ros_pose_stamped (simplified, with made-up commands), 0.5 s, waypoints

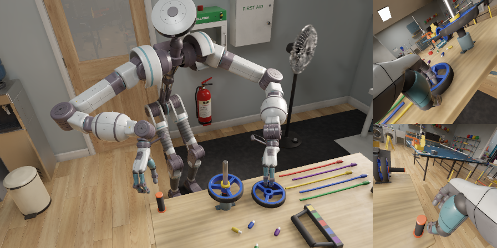R 594 -479 916, 32 6 -94, 48 -87 11, 51, tips 21 22 153, 30 94 154, 5 94 154. L 812 47 789, 23 -22 -95, -67 67 -32, 34, tips 22 -31 153, 30 -85 154, 6 -85 154. Base. Camera 1427 -756 1774, -72 43 -54, 55 83 -8
right_pose: {position: {x: 0.5942, y: -0.4793, z: 0.9164}, orientation: {x: 0.952, y: 0.256, z: 0.165, w: 0.015}}
right_gripper: {position: 0.0510}
right_thumb: {thumb_x: 0.0210, thumb_y: 0.0224, thumb_z: 0.1532}
right_index: {index_x: 0.0300, index_y: 0.0937, index_z: 0.1544}
right_middle: {middle_x: 0.0054, middle_y: 0.0939, middle_z: 0.1544}
left_pose: {position: {x: 0.8124, y: 0.0469, z: 0.7890}, orientation: {x: -0.377, y: 0.912, z: -0.150, w: 0.065}}
left_gripper: {position: 0.0336}
left_thumb: {thumb_x: 0.0216, thumb_y: -0.0314, thumb_z: 0.1528}
left_index: {index_x: 0.0298, index_y: -0.0854, index_z: 0.1544}
left_middle: {middle_x: 0.0057, middle_y: -0.0854, middle_z: 0.1544}
base: {forward: 0.0000, left: 0.0000, turn_left: 0.000}

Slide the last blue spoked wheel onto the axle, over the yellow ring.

right_pose: {position: {x: 0.5945, y: -0.4795, z: 0.9163}, orientation: {x: 0.952, y: 0.256, z: 0.166, w: 0.015}}
right_gripper: {position: 0.0513}
right_thumb: {thumb_x: 0.0211, thumb_y: 0.0221, thumb_z: 0.1532}
right_index: {index_x: 0.0300, index_y: 0.0938, index_z: 0.1543}
right_middle: {middle_x: 0.0055, middle_y: 0.0940, middle_z: 0.1544}
left_pose: {position: {x: 0.8132, y: 0.0491, z: 0.7870}, orientation: {x: -0.377, y: 0.912, z: -0.150, w: 0.065}}
left_gripper: {position: 0.0254}
left_thumb: {thumb_x: 0.0216, thumb_y: -0.0356, thumb_z: 0.1529}
left_index: {index_x: 0.0298, index_y: -0.0814, index_z: 0.1544}
left_middle: {middle_x: 0.0057, middle_y: -0.0804, middle_z: 0.1544}
base: {forward: 0.0001, left: 0.0001, turn_left: 0.000}
